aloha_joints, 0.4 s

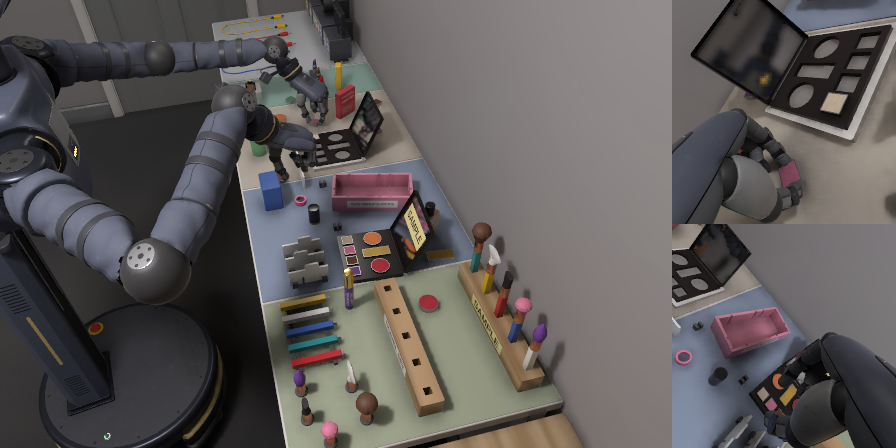R joints 88 62 -73 116 71 -78 45, 531 -240 1039, 0 0 -100, 99 17 0, 16, tips 15 25 124, 15 69 126, 7 44 74, -10 40 66, -22 40 59. L joints 66 27 -59 50 81 -56 -33, 721 198 836, 2 -2 -100, -72 69 -3, 9, tips 15 -29 124, 16 -64 125, 6 -44 72, -10 -40 64, -21 -39 58. Torso joints 652. Base. Camera 309 -1076 1735, 24 67 -70, 93 -37 -4
[1.146, 0.467, -1.025, 0.864, 1.419, -0.978, -0.584, 0.10, 0.015, -0.029, 0.124, 0.016, -0.064, 0.125, 0.006, -0.044, 0.072, -0.010, -0.040, 0.064, -0.021, -0.039, 0.058, 1.544, 1.080, -1.267, 2.031, 1.231, -1.360, 0.783, 0.17, 0.015, 0.025, 0.124, 0.015, 0.069, 0.126, 0.007, 0.044, 0.074, -0.010, 0.040, 0.066, -0.022, 0.040, 0.059, 0.652, 0.000, 0.000, 0.000]

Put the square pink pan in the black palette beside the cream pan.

[1.153, 0.475, -1.027, 0.884, 1.410, -0.985, -0.556, 0.00, 0.016, -0.040, 0.121, 0.017, -0.054, 0.122, 0.006, -0.044, 0.067, -0.010, -0.040, 0.059, -0.021, -0.040, 0.055, 1.544, 1.081, -1.267, 2.032, 1.231, -1.360, 0.783, 0.17, 0.015, 0.025, 0.124, 0.015, 0.068, 0.126, 0.007, 0.044, 0.074, -0.010, 0.040, 0.066, -0.021, 0.040, 0.059, 0.652, 0.000, 0.000, 0.000]
